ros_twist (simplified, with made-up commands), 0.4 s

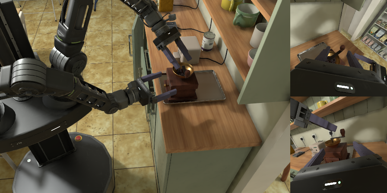R 225 543 926, 4 100 -3, 100 -4 0, 110. L 213 630 999, 77 21 -60, 26 -97 0, 66. Camera 852 70 1692, -58 34 -74, 51 86 0

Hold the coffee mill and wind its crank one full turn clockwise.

right_twist: {linear: {x: -0.067, y: 0.067, z: -0.014}, angular: {x: 0.02, y: -0.01, z: 0.03}}
right_gripper: {position: 0.110}
left_twist: {linear: {x: 0.064, y: -0.022, z: 0.024}, angular: {x: -0.02, y: 0.11, z: -0.17}}
left_gripper: {position: 0.055}
